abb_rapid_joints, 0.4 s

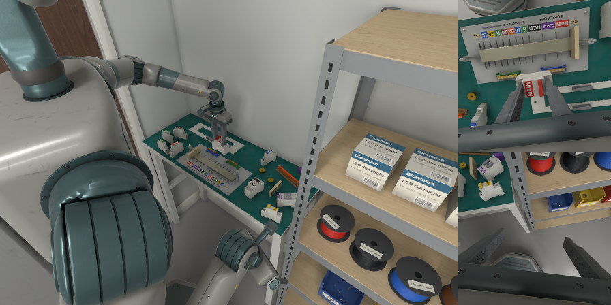R joints -18 9 -17 143 1 -95 20, 372 -161 133, 46 12 -88, 3 -99 -12, 128. L joints 49 63 -72 99 -111 74 56, 527 447 115, 1 0 -100, -34 94 0, 43. Torso joints 901. Base. Camera 122 -442 883, 34 67 -66, 87 -49 -5
T_ROB_R: MoveAbsJ [-17.8,9.0,-16.7,143.1,0.7,-94.9,19.7], vmax, fine, tool0;
T_ROB_R: g_MoveTo 128.0;
T_ROB_L: MoveAbsJ [49.1,63.0,-72.0,98.7,-111.2,73.9,55.7], vmax, fine, tool0;
T_ROB_L: g_MoveTo 43.4;
Set_torso [901.1];
Set_base [0.0,0.0,0.0];

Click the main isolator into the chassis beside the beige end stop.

T_ROB_R: MoveAbsJ [-17.7,9.0,-16.7,143.2,0.7,-95.1,19.7], vmax, fine, tool0;
T_ROB_L: MoveAbsJ [42.9,70.2,-69.0,104.8,-111.6,71.1,103.1], vmax, fine, tool0;
T_ROB_L: g_MoveTo 31.1;
Set_torso [900.2];
Set_base [0.0,-0.2,0.0];
